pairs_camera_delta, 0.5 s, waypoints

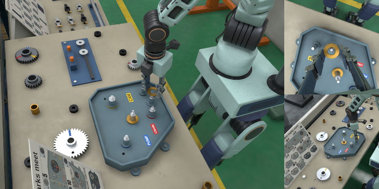R 38 -19 971, 0 58 81, 80 49 -35, 40. Base. Camera 828, 7 -65 -75

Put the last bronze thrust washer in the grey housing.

position x=-2 y=+16 z=+18 rotation rx=+0.1 ry=-0.5 rz=-0.6 grip=-13 | base forward=+0 left=+0 turn_left=+0.0
